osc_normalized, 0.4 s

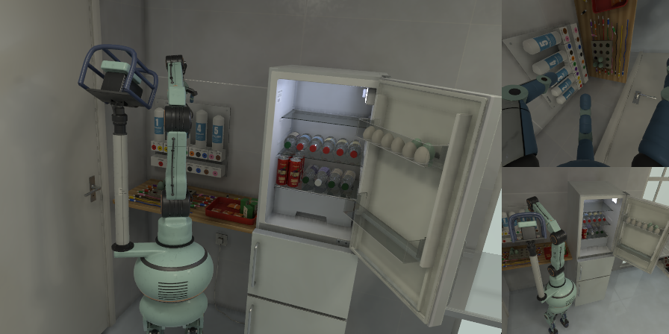R 381 -13 626, 58 -11 -80, -31 88 -35, 100, tips 0 -55 146, 97 56 127, -7 4 146. Base. Camera -1489 -43 925, 94 -17 -31, -16 -99 7

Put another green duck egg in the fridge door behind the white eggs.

[0.310, 0.098, -0.469, 0.009, 0.062, -0.001, -0.42, 0.000, 0.000, 0.000, 0.000, 0.000, 0.000, 0.000, 0.000, 0.000, 0.000, 0.000, 0.000]
